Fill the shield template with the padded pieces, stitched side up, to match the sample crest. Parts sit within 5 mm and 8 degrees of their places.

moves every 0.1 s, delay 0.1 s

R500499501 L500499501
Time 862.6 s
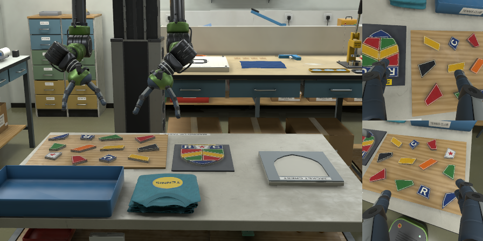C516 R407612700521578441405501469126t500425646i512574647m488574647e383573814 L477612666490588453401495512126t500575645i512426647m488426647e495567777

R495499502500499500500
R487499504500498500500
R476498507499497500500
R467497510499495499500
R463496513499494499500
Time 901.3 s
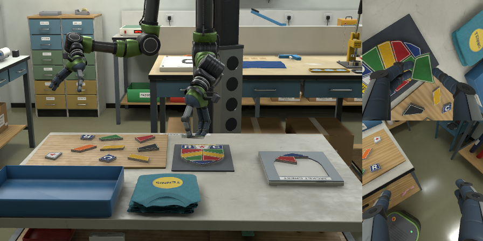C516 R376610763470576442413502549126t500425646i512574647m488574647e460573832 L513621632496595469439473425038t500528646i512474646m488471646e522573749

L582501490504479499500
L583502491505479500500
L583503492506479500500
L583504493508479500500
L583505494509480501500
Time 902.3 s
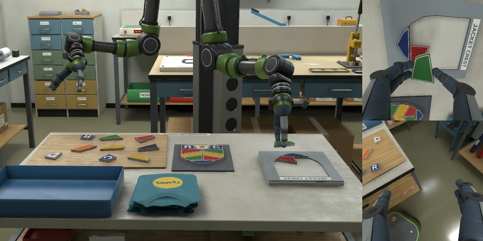C516 R376610763470576442413502549126t500425646i512574647m488574647e460573832 L583626626504600495496495400038t500528646i512474646m488471646e535571720

L535523502514488503500
L519520502510491502500
L508513503
L502506502502498500500
Lt500496499i500501500m500505499
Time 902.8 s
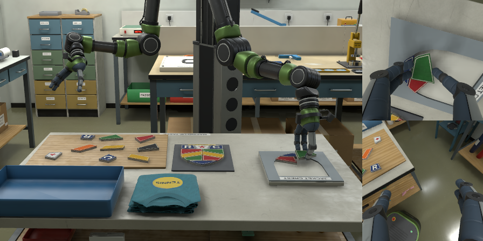C516 R376610763469576442413502549126t500425646i512574647m488574647e459573832 L598635627498599514514515402038t500528646i512474646m488471646e547564705

hold
hold
hold
hold
hold
hold
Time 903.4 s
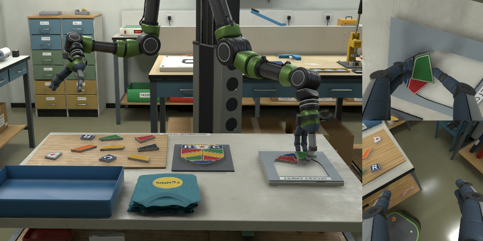C516 R376610763469576442413502549126t500425646i512574647m488574647e460573832 L598635627498599515514515402038t500528646i512474646m488471646e547564705

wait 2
L501499502495502499500
L501499504490503498500
L501501505490503498500
L500502503
L501504501
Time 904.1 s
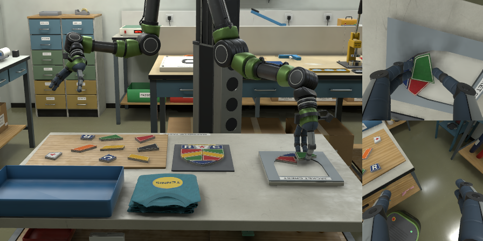C516 R376610763469576442413502549126t500425646i512574647m488574647e460573832 L598636628500600506511506401038t500528646i512474646m488471646e545566709

L500506501
L500505501
L499503501
L499501500504500502500
L499502500508500504500
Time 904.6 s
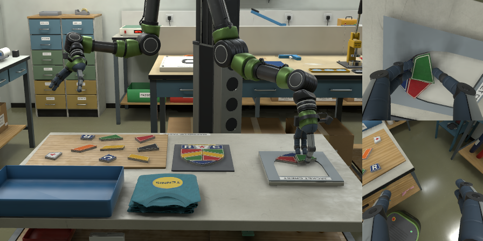C516 R376610763469576442413502549126t500425646i512574647m488574647e460573832 L598638627500600505511505401038t500528646i512474646m488471646e545566710

L500502501508500504500
L501501503505500502500
L501500504
Lt500494498m500506499
Li500502500
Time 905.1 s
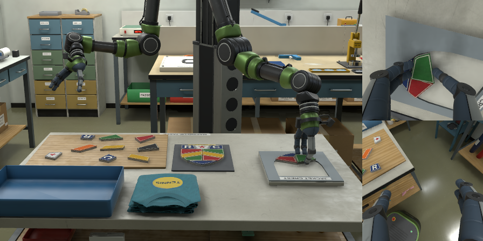C516 R376610763469576442413502549126t500425646i512574647m488574647e460573832 L598638628497599514511514402038t500528646i512474646m488471646e547564705

hold
Lt500496499i500501500
hold
Lm500506499
Lt500498500m500503500
Lt500499500i500501500m500501500
Lt500501500i500499500m500499500
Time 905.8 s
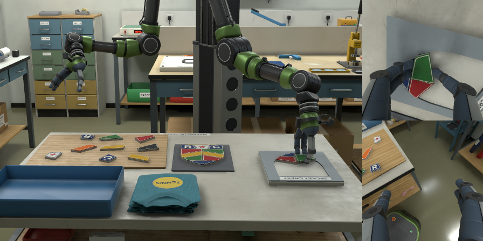C516 R376610763469576442413502549126t500425646i512574647m488574647e460573832 L598638628497599514511514402039t500528645i512473646m488471647e547564706

Lt500502500i500497500m500497500
Lt500503500i500496500m500497500
hold
Li500497500m500500499
hold
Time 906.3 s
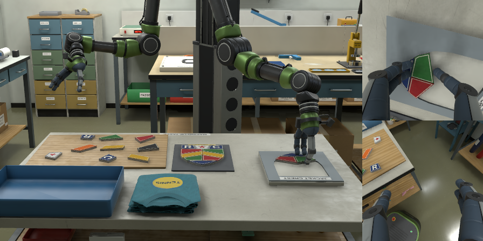C516 R376610763469576442413502549126t500425646i512574647m488574647e460573832 L598638628497599514511514402045t500531645i512470646m488468647e547564706

L500497501
L500491501
L498483500497501499500t500501500m500500501
L493475498491502497500m500499501
L484470495483504496500t500501500i500499500
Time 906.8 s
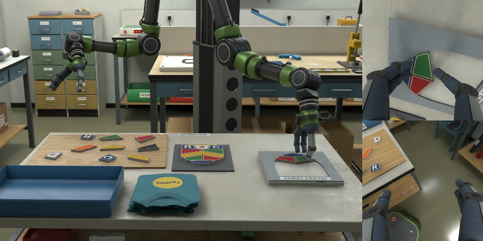C516 R376610763469576442413502549126t500425646i512574647m488574647e460573832 L598635628497599512510512401046t500532645i512469646m488468646e547564706

L472468492477505494500t500501500
L460470489472507494500
L448474486469508495500
L438479485469508497500
L431484486470508498500
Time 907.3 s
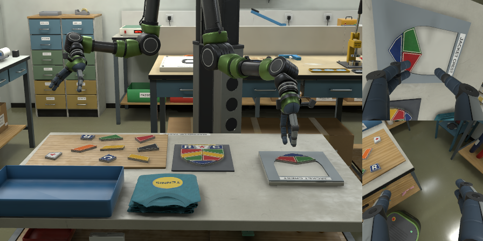C516 R376610763469576442413502549126t500425646i512574647m488574647e460573832 L583623622505597475501475403048t500533645i512468646m488468647e534571722

L426487488472507500500
L424489491474505501500
L425490495478504503500
L430492499481502504500
L435493502485501505500
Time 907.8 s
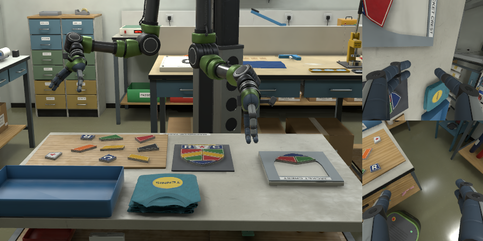C516 R376610763469576442413502549126t500425646i512574647m488574647e460573832 L551617616501581441493441419048t500533645i512468646m488468647e521573742

L440494505488500505500
L443496508492499505500
L446497510495498505500
L452497510496498505500
L463498509498499504500
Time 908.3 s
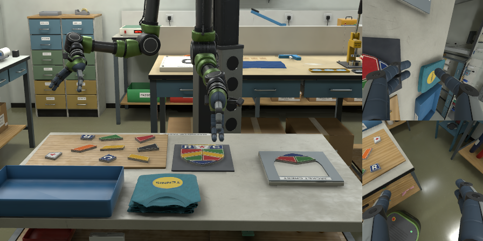C516 R376610763469576442413502549126t500425646i512574647m488574647e460573832 L525615619498571430499430429048t500533645i512468646m488468647e521572754

L473500508500499503500
L479500506501499503500
L481499506
L480499506502500502500
L471501510504499503500
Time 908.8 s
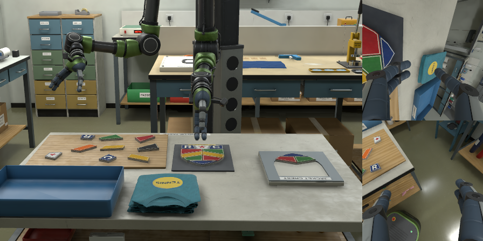C516 R376610763470576442413502549126t500425646i512574647m488574647e460573832 L513615621496571429503429429048t500533645i512468646m488468647e524571757

L459503515506499504500
L447505521509498505500
L441506525512499505500
L436506529515499505500
L433507533518500504500
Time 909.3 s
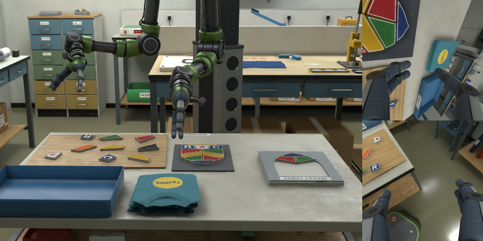C516 R376610763470576442413502549126t500425646i512574647m488574647e460573832 L493617629493578438509438422048t500533645i512468646m488468647e530571756

L432507537520501503500
L433507540521501502500
L435506542522501501500
L436506544523500500500
L438509544524499498500
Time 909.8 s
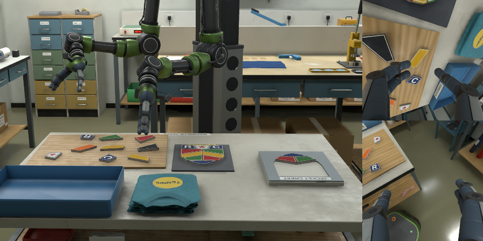C516 R376610763469576442413502549126t500425646i512574647m488574647e460573832 L464621646490592463510464407048t500533645i512468646m488468647e529573746

L441514543524497497500
L449520537521497495500
L459525530518496494500
L473527520514497495500
L484525512510497496500
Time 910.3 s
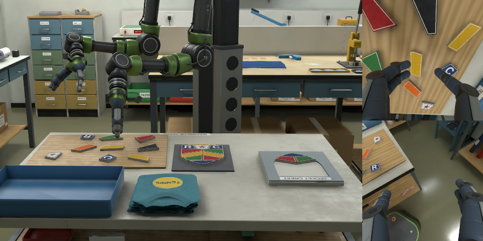C516 R376610763470576442413502549126t500425646i512574647m488574647e460573832 L441629663497600493513493401048t500533645i512468646m488468647e515573733

L493517506
L498508503
hold
hold
hold
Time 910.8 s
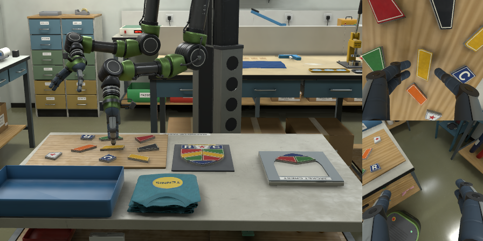C516 R376610763470576442413502549126t500425646i512574647m488574647e460573832 L438635665500600500514500401048t500533645i512468646m488468647e509572729

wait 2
L500507498501501500500t500499500m500502500
L499513497t500495499i500503500m500504499
L499516497t500499500i500501501m500501500
L500514498t500496499i500504500m500504499
L501510500t500501500i500500501m500500501
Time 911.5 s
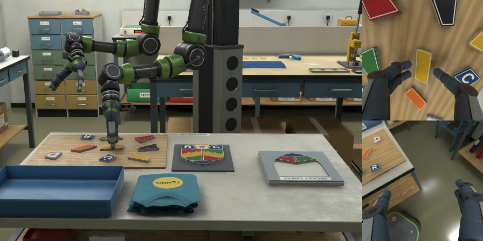C516 R376610763470576442413502549126t500425646i512574647m488574647e460573832 L438639664500600501514501401044t500530645i512470646m488470646e508572728

L501506501t500501501
L501503501t500502501i500499500m500499500
hold
Lm500499500
hold
hold
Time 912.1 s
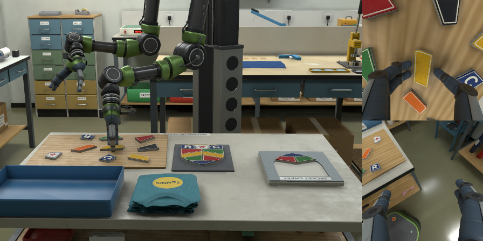C516 R376610763470576442413502549126t500425646i512574647m488574647e460573832 L438641664500600500514500401044t500531645i512470647m488470647e507572728

Lt500492500i500508500m500508500
L501500501t500488500i500512500m500512500
Lt500488500i500512500m500512500
L501500501t500498499i500502499m500502499
Lt500495497i500502498m500502498
Lt500494497i500503498m500503498
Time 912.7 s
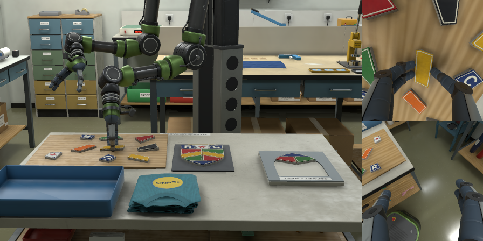C516 R376610763470576442413502549126t500425646i512574647m488574647e460573832 L438641664500600500514500401031t500525646i512477647m488477647e507572728

Lt500493498i500505499m500505499
hold
L501496501
L501491501
L504481498498501502500
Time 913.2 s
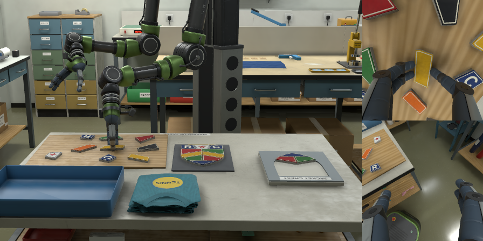C516 R376610763470576442413502549126t500425646i512574647m488574647e460573832 L438641664500600501514500401030t500523645i512477647m488477647e507572728

L510470492494501504500
L522463482489502505500
L535462472483502507500
L547468463480503506500
L554476457478502506500
